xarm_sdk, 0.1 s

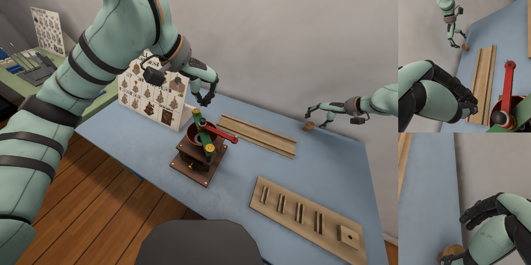R 546 -494 91, -1 0 -100, 91 42 -1, 50, tips 13 9 104, 18 71 106, 3 71 105. L 435 -13 287, 2 -1 -100, -26 96 -1, 0, tips 12 -36 104, 18 -43 105, 3 -41 105. Base. Head 0 43. Camera 166 -2 515, 60 0 -80, 0 -100 0
right.set_servo_cartesian([545.7, -493.8, 91.4, -179.5, -0.2, 115.1])
right.set_gripper_position(523)
right.move_thumb(12.6, 8.6, 104.5)
right.move_index(17.8, 70.9, 105.5)
right.move_middle(3.2, 70.6, 105.1)
left.set_servo_cartesian([435.4, -12.9, 287.2, -179.3, 0.9, -164.7])
left.set_gripper_position(0)
left.move_thumb(12.4, -36.5, 104.0)
left.move_index(17.5, -43.3, 105.1)
left.move_middle(3.5, -41.1, 104.8)
base.move(0.0, 0.0, 0.0)
head.move(0.0, 42.9)

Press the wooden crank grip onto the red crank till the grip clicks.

right.set_servo_cartesian([565.4, -517.0, 72.0, -179.7, 0.4, 112.7])
right.set_gripper_position(522)
right.move_thumb(12.6, 8.3, 104.5)
right.move_index(17.9, 70.8, 105.5)
right.move_middle(3.2, 70.9, 105.0)
left.set_servo_cartesian([435.4, -12.8, 287.1, -179.3, 0.8, -164.7])
left.move_thumb(13.4, -42.5, 101.9)
left.move_index(17.1, -39.4, 103.6)
left.move_middle(3.4, -39.1, 104.3)
base.move(0.1, 0.0, 0.0)
